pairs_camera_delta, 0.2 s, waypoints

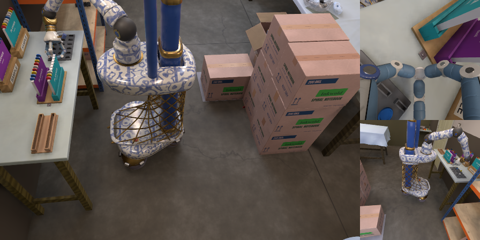R -714 -350 1582, 6 99 16, -79 14 -59, 17, tips 0 -17 133, 15 8 133, -15 7 132. Base. Camera 1915, 6 -59 -80

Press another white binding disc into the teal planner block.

grip=-15 thumb thumb_x=+0 thumb_y=+2 thumb_z=-1 index index_x=-3 index_y=-1 index_z=-2 middle middle_x=+4 middle_y=-2 middle_z=-2 | base forward=+0 left=+0 turn_left=+0.0
